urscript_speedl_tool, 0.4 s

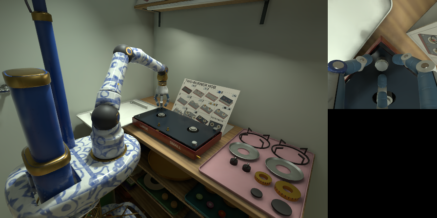R 2 432 1107, 1 100 1, 84 0 -54, 42, tips 0 -29 147, 25 15 147, -25 14 147. Base. Camera 527, 2 38 92, 100 -4 0

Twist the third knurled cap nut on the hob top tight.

speedl(in_tool([0.001, -0.001, 0.004, -0.01, -0.03, 0.00]), a=5)
rq_move(184)
set_thumb([0.000, 0.007, 0.000])
set_index([-0.005, -0.001, 0.000])
set_middle([0.004, -0.001, 0.002])
set_base([0.000, 0.000, 0.000])
